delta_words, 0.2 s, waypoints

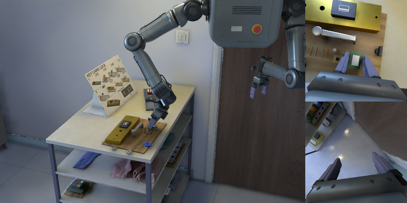R 634 933 2048, -6 99 10, 82 -1 57, 94. L -11 1002 1801, -42 89 17, 38 0 92, 42. Base. Camera 1040, 0 43 90, 100 1 0

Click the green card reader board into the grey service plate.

R right 0 L right 0 close 32 B500500500
